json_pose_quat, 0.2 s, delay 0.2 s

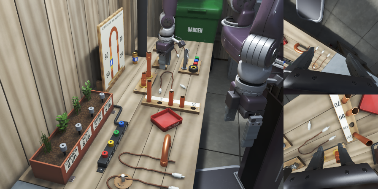R 357 -257 166, -1 -1 -100, 62 78 -1, 42. L 301 379 289, 1 0 -100, 0 100 0, 94. Base. Camera 628 869 744, -12 -83 -55, -99 14 0
{"right": {"position": [0.357, -0.257, 0.166], "rotation": [0.002, -0.331, -0.944, 0.005], "gripper": 0.042}, "left": {"position": [0.301, 0.379, 0.289], "rotation": [0.003, 0.000, 1.000, 0.001], "gripper": 0.094}, "base": [0.000, 0.000, 0.000]}

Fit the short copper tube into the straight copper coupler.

{"right": {"position": [0.323, -0.166, 0.137], "rotation": [0.004, -0.258, -0.966, 0.004]}, "left": {"position": [0.301, 0.380, 0.289]}}
